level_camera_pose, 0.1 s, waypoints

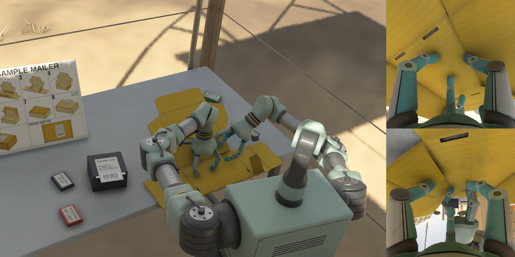R 253 1234 1459, -63 74 -23, -4 -33 -94, 72, tips 0 -43 146, 38 23 147, -39 22 147. L 188 1272 1392, 8 100 0, -52 4 85, 56, tips 0 36 147, 31 -18 146, -31 -18 147. Base. Camera 1291, 8 62 78, 99 -12 0
R563809615437574477496467406072t500500500i500500500m500500500 L547818598508600500448504585056t500500500i500500500m500500500 B500500500

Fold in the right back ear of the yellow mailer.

R569802613437574477495467406073t500498501i500501500 L547822597510599501448505585067i516492504
